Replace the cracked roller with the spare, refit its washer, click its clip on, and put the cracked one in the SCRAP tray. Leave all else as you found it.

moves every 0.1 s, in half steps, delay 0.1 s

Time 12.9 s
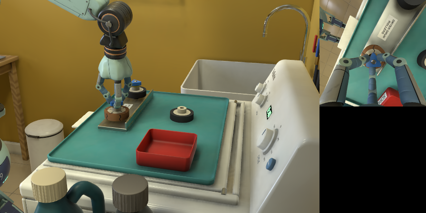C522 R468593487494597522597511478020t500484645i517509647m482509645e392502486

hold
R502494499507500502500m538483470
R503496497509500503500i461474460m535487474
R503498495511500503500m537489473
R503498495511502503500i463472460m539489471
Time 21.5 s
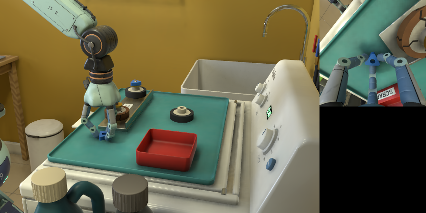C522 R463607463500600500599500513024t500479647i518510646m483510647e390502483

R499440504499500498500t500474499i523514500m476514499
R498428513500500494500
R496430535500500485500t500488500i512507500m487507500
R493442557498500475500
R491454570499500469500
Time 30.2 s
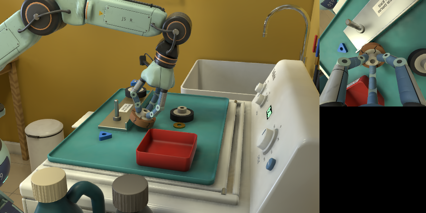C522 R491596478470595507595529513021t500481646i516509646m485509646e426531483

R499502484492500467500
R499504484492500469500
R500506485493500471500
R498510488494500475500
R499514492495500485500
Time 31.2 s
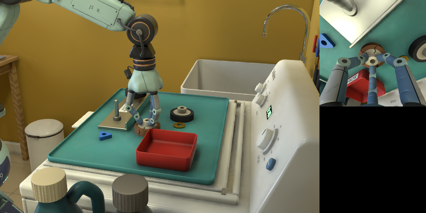C522 R492601473505600499599495512021t500481646i516509646m485509646e407512484

R502502499t500512494i486491492m514491492
Rt500505498i495496497m506497497
Rt500499500i501500500m499500500
R500494500t500497500i502502500m498502500
R501476502t500495500i504502500m496502500
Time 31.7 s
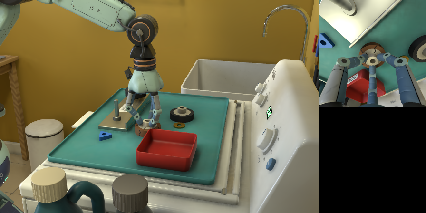C522 R493601472505600499599495512024t500479647i518510646m483509646e408513484

R505458509501500496500t500499500i501501500m498501500
R519456532501500485500t500493500i506504500m492504500
R533464552502498472500t500482500i516510500m483510500
R542478564500498466500t500477500i521512500m479513500
R543490568502500466500
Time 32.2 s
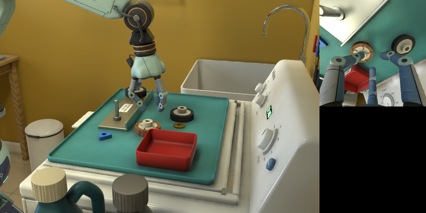C522 R498592481519598499597481513051t500465647i529517647m471516647e403509486

R542498566502500468500
R538502559503500470500t500497500m496502500
R527500544501500477500
R518500530501500483500
R511500513
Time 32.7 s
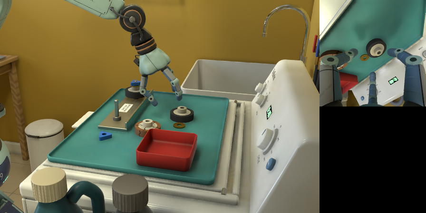C522 R508591496544590500589457512079t500452647i541524646m459524647e399506491

R503502503
hold
hold
hold
R506504500500500506500
R515508500499500517500
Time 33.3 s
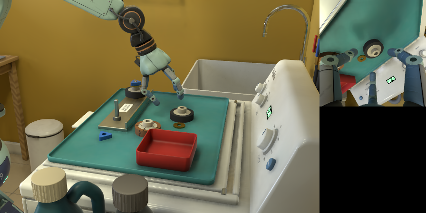C522 R509591497545589501588455512079t500452647i541524646m459524647e399506491

R523512501500500527500
R528516502500500534500
R529522499499500536500
R529526499499500536500
R528538502500500534500
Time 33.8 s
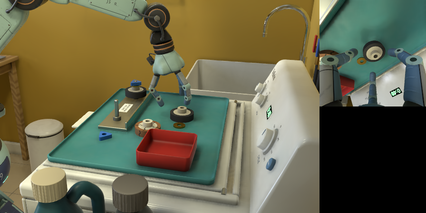C522 R514595497522598500597478512079t500452647i541524646m459524647e415519492

R523546501501500529500t500505500i496498500m504497500
R515546500500500519500
R506538498t500505500i496498500m504498500
R500518500t500501500i496498500m504498500
Ri499500500m505498500
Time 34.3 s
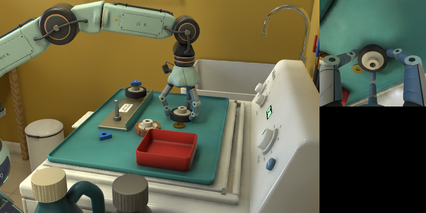C522 R518606497500600500599500512072t500456647i538522646m462522647e432539494

R500502500t500501500i499499500m501499500
Rt500507499i492495499m508495499
Rt500514497i484490496m515491496
Rt500517496i479487494m521488494
R500498500
R500480500
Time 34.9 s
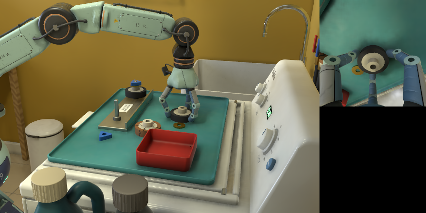C522 R518606497501600500599499512068t500458646i537521646m464521647e431539494

R496458499
R473442494
R446436490
R422442485
R411454484
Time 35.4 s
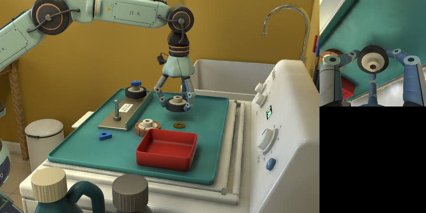C522 R513595496501600500599499512067t500458646i537521646m465521647e425530493

R406462482
R404468482
R404470482
R404472482
R409480483
